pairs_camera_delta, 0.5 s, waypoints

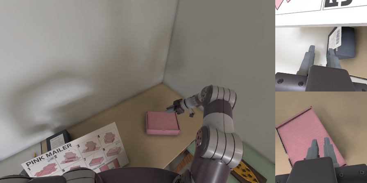R 224 136 830, -60 38 71, 39 -63 67, 16. L -526 372 597, 18 -61 77, 4 79 62, 30. Base. Camera 820, 0 -72 -69

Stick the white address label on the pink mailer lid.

R: position x=+0 y=+0 z=+0 rotation rx=+0.0 ry=+0.0 rz=+0.1 | L: position x=+17 y=+22 z=+45 rotation rx=+1.8 ry=+0.3 rz=-0.6 | base forward=+0 left=+0 turn_left=+0.0
